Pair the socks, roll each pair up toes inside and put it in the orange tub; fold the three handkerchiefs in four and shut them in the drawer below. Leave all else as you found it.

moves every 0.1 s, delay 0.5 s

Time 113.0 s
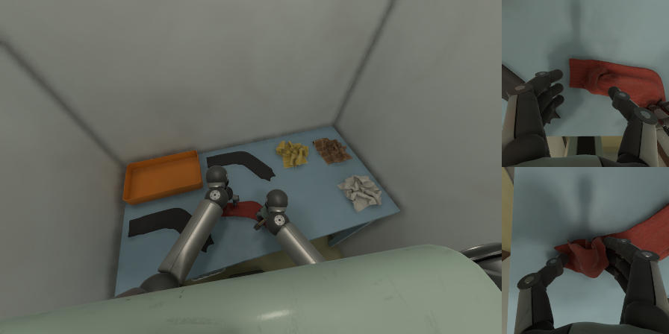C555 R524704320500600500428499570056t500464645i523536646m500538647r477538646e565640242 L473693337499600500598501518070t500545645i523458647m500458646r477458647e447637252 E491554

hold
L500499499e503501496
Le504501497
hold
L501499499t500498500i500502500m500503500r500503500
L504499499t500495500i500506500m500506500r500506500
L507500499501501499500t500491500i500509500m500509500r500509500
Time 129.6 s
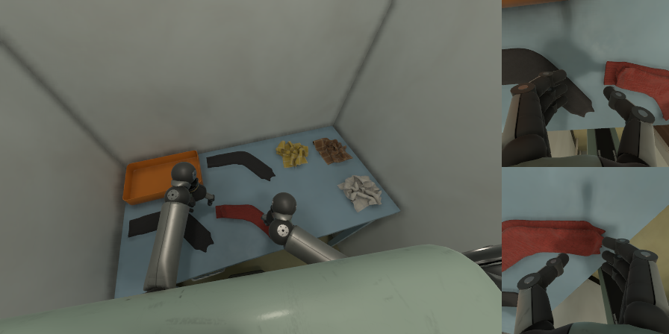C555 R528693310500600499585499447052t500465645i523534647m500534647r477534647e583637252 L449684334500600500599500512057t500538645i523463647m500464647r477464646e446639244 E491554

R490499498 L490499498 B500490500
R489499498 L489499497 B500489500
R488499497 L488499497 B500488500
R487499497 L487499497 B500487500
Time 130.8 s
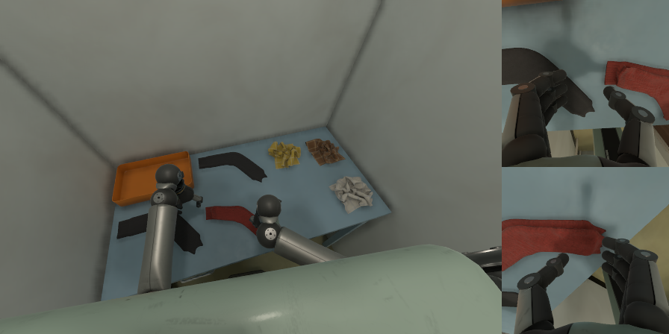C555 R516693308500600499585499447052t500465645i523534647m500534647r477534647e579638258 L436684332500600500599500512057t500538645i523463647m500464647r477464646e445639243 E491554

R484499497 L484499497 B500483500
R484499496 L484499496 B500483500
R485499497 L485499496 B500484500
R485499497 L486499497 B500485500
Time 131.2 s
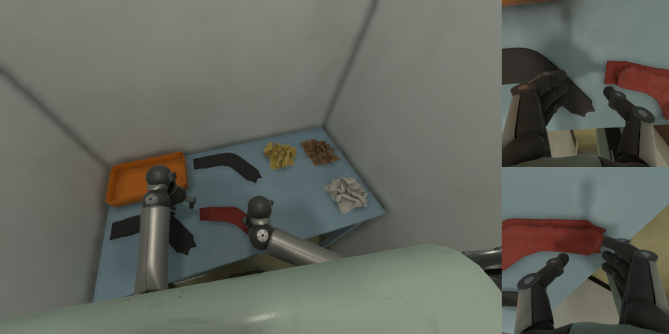C555 R508693307501600499585499447052t500465645i523534647m500534647r477534647e575638261 L429684330500600500599500512057t500538645i523463647m500464647r477464646e444639242 E491554

R486500496 L486500497 B500486500
R486499497 L486500497 B500486500
R487499497 L487499497 B500486499
R488499497 L488499497e500499504 B500487499
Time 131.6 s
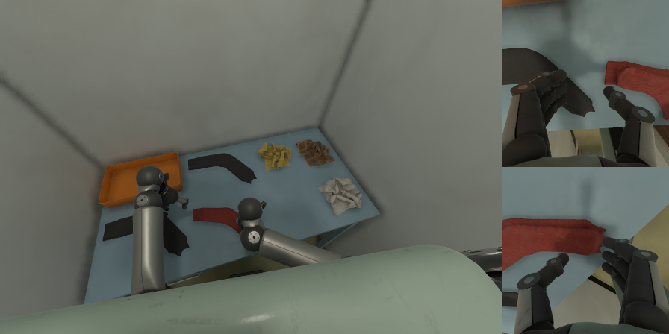C555 R501693306501600499585499447052t500465645i523534647m500534647r477534647e570638263 L422684329500600500599500512057t500538645i523463647m500464647r477464646e444639242 E491554

R489499498 L489499497 B500489500
R491499498 L491499498 B500490501
R491500497 L491499498 B500491500
R492499497 L492499498 B500492500
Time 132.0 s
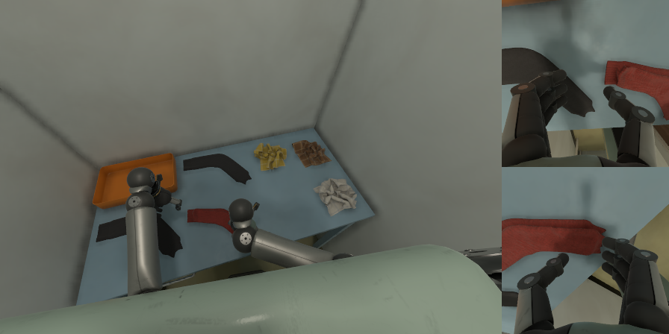C555 R495693305501600499585499447052t500465645i523534647m500534647r477534647e565638264 L416684328500600500599500512057t500538645i523463647m500464647r477464646e442639243 E491554

R494499498 L494499498 B500493500
R496499499 L496499498 B500494500
R497499499 L497499499 B500496500
R498499499 L498499499
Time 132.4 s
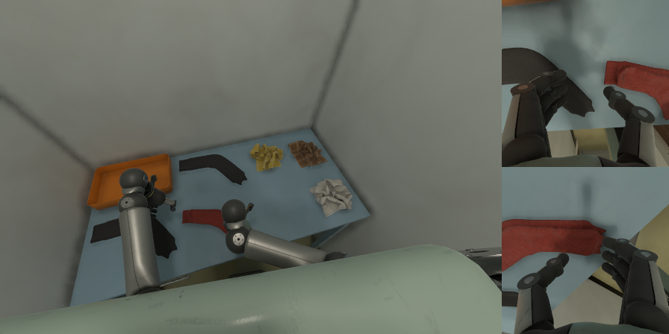C555 R490693304501600499585499447052t500465645i523534647m500534647r477534647e561638265 L410684328500600500599500512057t500538645i523463647m500464647r477464646e442639244 E491554

B500499500
hold
hold
hold
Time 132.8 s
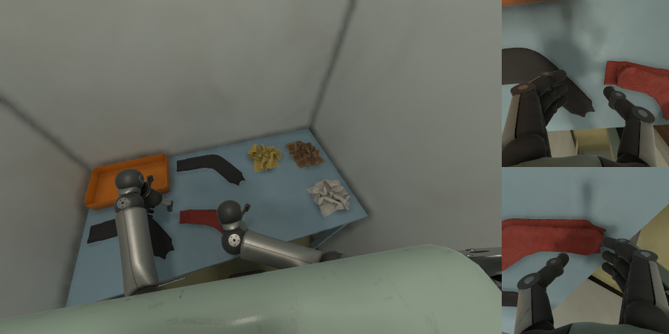C555 R487693303501600499585499447052t500465645i523534647m500534647r477534647e559638266 L408684327500600500599500512057t500538645i523463647m500464647r477464646e442639244 E491554

R499504502500502500500
R497509504500505500500
R496511503500506500500
R497511502500506500500
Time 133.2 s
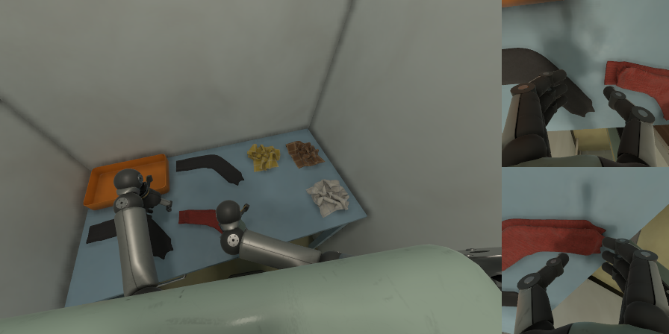C555 R486693303501600499585499447052t500465645i523534647m500534647r477534647e559638266 L407684327500600500599500512057t500538645i523463647m500464647r477464646e442639244 E491554

R499511501501504500500
R500511501501503500500
R501512500
R501511500
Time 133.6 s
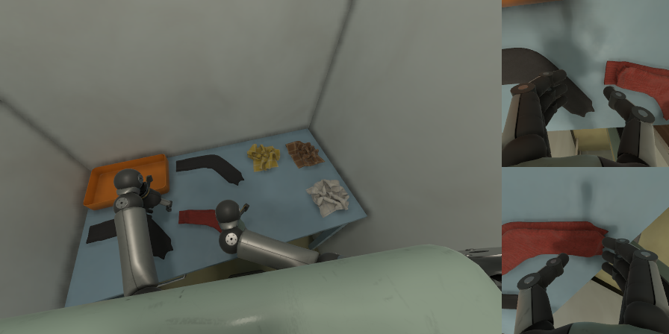C555 R485695304501600499583499444052t500465645i523534647m500534647r477534647e556638264 L407684327500600500599500512057t500538645i523463647m500464647r477464646e441639244 E491554

R501506499
R501501499
hold
hold
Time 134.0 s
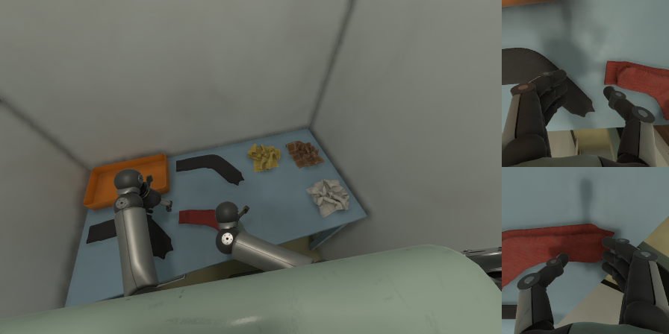C555 R484700305501600499579499439052t500465645i523534647m500534647r477534647e551639260 L407684327500600500599500512057t500538645i523463647m500464647r477464646e442639244 E491554

hold
hold
R502499499
hold
hold
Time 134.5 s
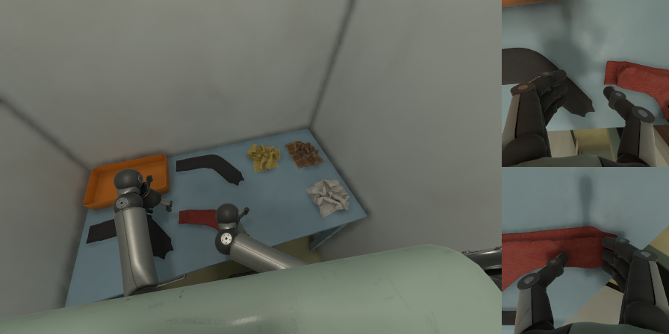C555 R485703306501600500579499438052t500465645i523534647m500534647r477534647e549639257 L407684327500600500599500512057t500538645i523463647m500464647r477464646e442639245 E491554

R501499499
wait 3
R501500499
R501501499
R501501499t500502500i500498500m500498500r500498500
R500501500t500503500i500499500
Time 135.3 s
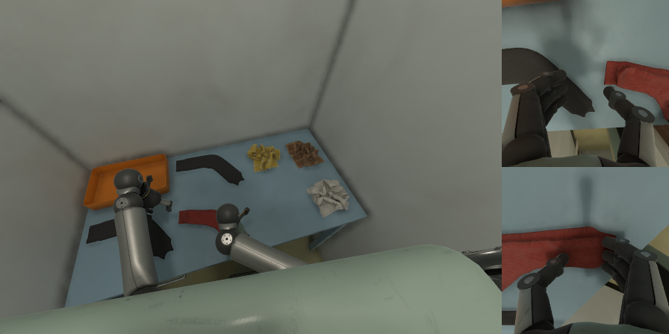C555 R485703305501600500579499438052t500465645i523534647m500534647r477534647e550639257 L407684327500600500599500512057t500538645i523463647m500464647r477464646e442639245 E491554

R499501501t500506499i500497499m500497499r500497499
R499501501t500506499m500497499r500497499
R499501500i500497500m500497500r500497500
R499501500t500504499i500497500m500497500r500497500
R499501501t500504500i500497500m500497500
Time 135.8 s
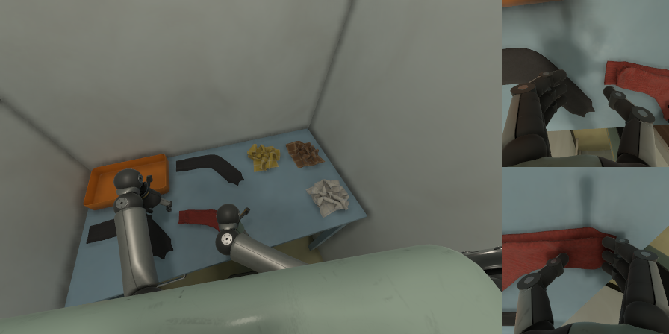C555 R485704305501600500579499438051t500465645i523533647m500534647r477534647e549639256 L407684327500600500599500512057t500538645i523463647m500464647r477464646e442639245 E491554

Ri500497500m500497500r500498500
R500501501t500503500i500497500m500497500r500498500
R499501501t500503500i500497500m500497500r500497500
R499500501m500497500
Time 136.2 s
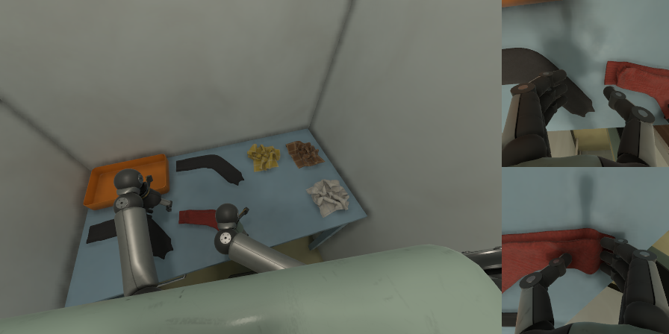C555 R484705306501600500579499439043t500470644i523531646m500530646r477530646e548639256 L407684327500600500599500512057t500538645i523463647m500464647r477464646e442639245 E491554

R499500501t500503500i500497500m500497500r500497500
R499501501m500497500
R499500501t500502500i500497500m500497500r500498500
R499500501t500502500m500497500r500498500
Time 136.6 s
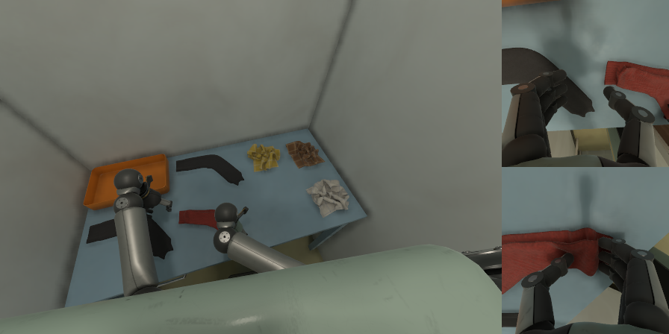C555 R483705307501600500579499438037t500473644i523528646m500528646r477528646e547639256 L407684327500600500599500512057t500538645i523463647m500464647r477464646e442639245 E491554

Rt500502500i500497500m500497500r500498500
R499500501r500498500
R499501501t500502500i500498500m500498500r500498500
R499500501i500498500m500498500r500498500
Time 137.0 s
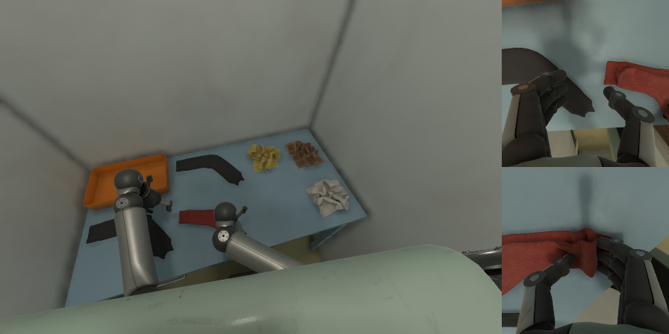C555 R482705307501600499579499438031t500477644i523525646m500525646r477525646e546638256 L407684327500600500599500512057t500538645i523463647m500464647r477464646e442639245 E491554

R499500501t500501500i500498500m500497500r500498500
R499500501t500501500i500498500r500498500
Rt500501500r500498500
R500500500i500498500m500498500
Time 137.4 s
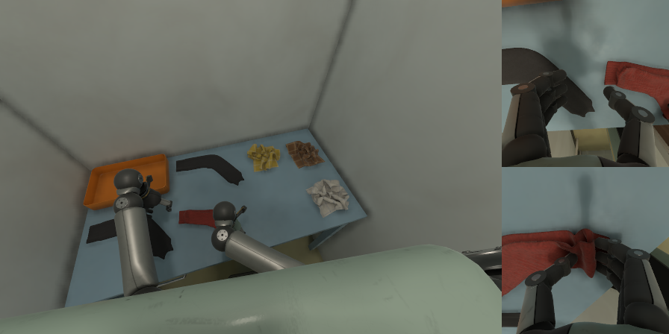C555 R482705308501600499579499438026t500479643i523522646m500523646r477523646e545638257 L407684327500600500599500512057t500538645i523463647m500464647r477464646e442639245 E491554

Rt500501500r500498500
hold
Rt500501500i500499500
Ri500499500m500499500
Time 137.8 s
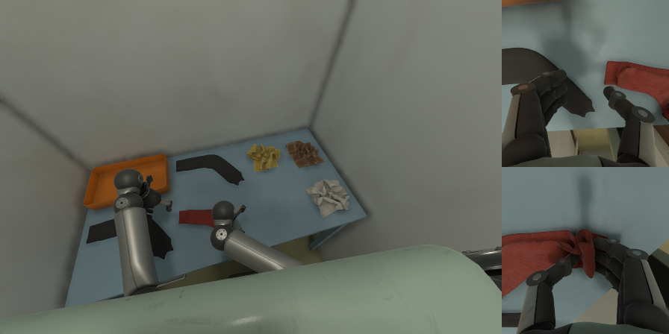C555 R481705308501600499579499439022t500481643i523520646m500520646r477520646e544638257 L407684327500600500599500512057t500538645i523463647m500464647r477464646e442639245 E491554

Rr500499500
R501499499i500499500m500499500
R500497500t500499500i500500501r500501500
R498495502501500501500t500496502i500502501m500502501r500503501
R497494503t500492502i500506501m500506501r500506501
R497493502500500501500t500495502i500503500m500504501r500503501
R497494502t500493501i500505500m500505501r500505500
R497495502t500498500i500501500m500501500r500501500
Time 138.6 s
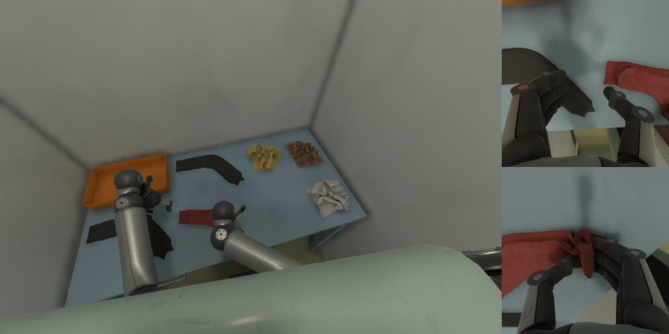C555 R481705308501600500579499438019t500482643i523518646m500518645r477518646e544638257 L407684327500600500599500512057t500538645i523463647m500464647r477464646e442639245 E491554

R495495504t500495500i500504500m500504500r500504500
R494495505t500494500i500506500m500506500r500505500
R497497503r500505500e499500502
R500499500e504501498
